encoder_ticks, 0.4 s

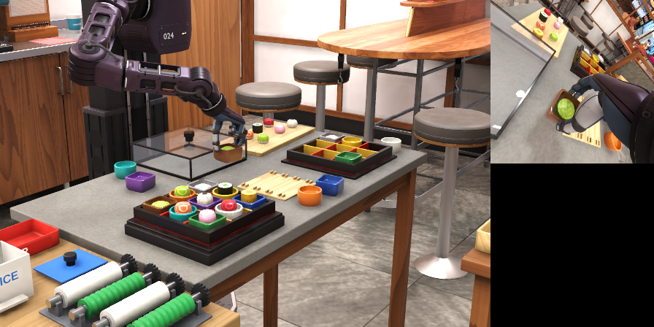R joints 53 56 -74 105 89 -50 -40, 427 -132 97, 0 0 -100, 19 98 0, 54, tips 12 5 104, 20 71 105, 5 71 105, -8 35 48, -18 34 44. Torso joints 750. Base. Camera 1510 -1387 607, -60 73 -32, 78 63 -1
2650,2682,1206,3248,3064,1474,1590,54,12,5,104,20,71,105,5,71,105,-8,35,48,-18,34,44,750,0,0,2048

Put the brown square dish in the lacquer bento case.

2708,2445,1176,3126,2996,1432,1665,39,14,18,104,20,63,105,5,65,104,-8,35,47,-18,35,43,750,0,0,2048
